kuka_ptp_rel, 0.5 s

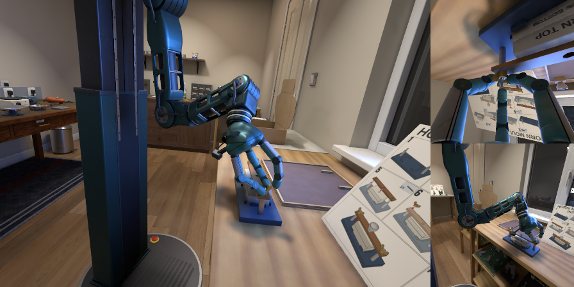R joints 13 1 118 -36 -101 -57, 460 -159 96, 62 -19 -76, 61 72 32, 23, tips 0 -20 153, 18 10 153, -17 10 152. Torso joints 705. Base. Camera 463 -604 309, -28 92 -29, 94 32 9

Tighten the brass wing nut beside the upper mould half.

PTP_REL {A1 6.44, A2 -1.63, A3 1.98, A4 8.37, A5 8.89, A6 -15.25}
GRIP(3.9)
SET_thumb({thumb_x 0.0, thumb_y 1.0, thumb_z -0.1})
SET_index({index_x -1.8, index_y -0.8, index_z -1.0})
